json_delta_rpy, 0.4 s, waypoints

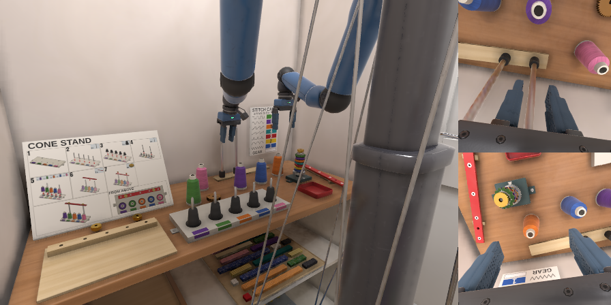R 503 -307 256, 0 0 -100, 0 100 0, 94. L 600 -58 206, 21 0 -98, -1 100 0, 34. Base. Camera -324 498 424, 82 -51 -25, -52 -85 0

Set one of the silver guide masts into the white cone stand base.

{"right": {"position": {"x": -0.3, "y": 0.2, "z": 0.2}}, "left": {"position": {"x": 47.6, "y": 0.5, "z": 0.3}}, "base": {"forward": 0.0, "left": 0.1, "turn_left": 0.0}}
